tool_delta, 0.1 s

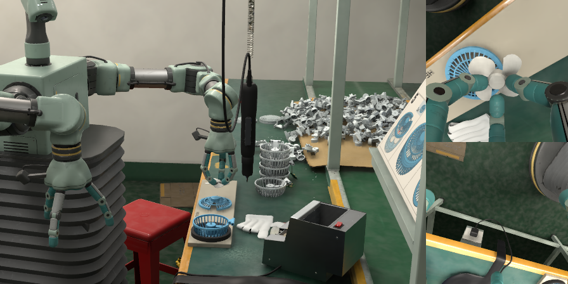R -294 614 1378, 0 100 0, 23 0 97, 142, tips 0 -82 147, 71 41 147, -71 41 147. L 27 709 1916, 0 100 0, 15 0 99, 20, tips 0 20 146, 17 -11 146, -13 -7 144. Base. Camera 786, 0 30 95, 100 -1 0

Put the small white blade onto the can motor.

R500500500 L495432500500500512485t500498499i496503498m500500500 B500500500
